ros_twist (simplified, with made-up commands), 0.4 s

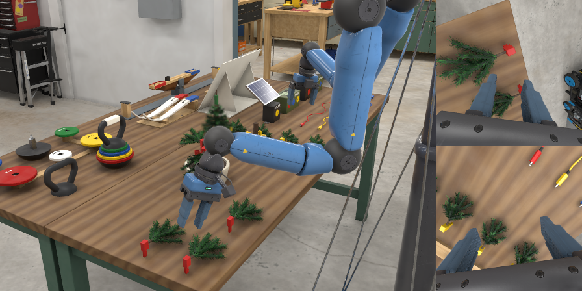R 495 -496 160, 13 1 -99, -67 -74 -9, 94. L 376 486 127, 21 30 -93, 44 82 37, 40. Base. Camera -234 1297 763, 50 -77 -39, -84 -54 -1

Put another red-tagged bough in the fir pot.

right_twist: {linear: {x: 0.000, y: 0.000, z: 0.000}, angular: {x: 0.00, y: 0.00, z: 0.00}}
right_gripper: {position: 0.094}
left_twist: {linear: {x: -0.024, y: 0.086, z: -0.040}, angular: {x: 0.33, y: 0.70, z: -1.18}}
left_gripper: {position: 0.040}
cmd_vel: {linear: {x: 0.000, y: 0.000}, angular: {z: 0.000}}
